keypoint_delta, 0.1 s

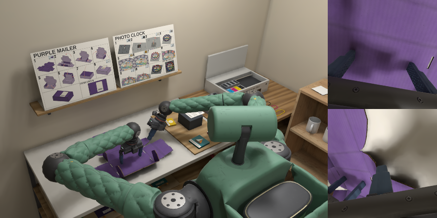R -35 1251 1581, -44 85 -31, 69 53 48, 0. L -134 1269 1417, -6 99 8, 82 0 57, 108. Base. Camera 1285, 2 55 84, 100 -4 0

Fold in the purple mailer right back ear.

R496495496479479487476483485 L502509501500503500493499494 B500500500
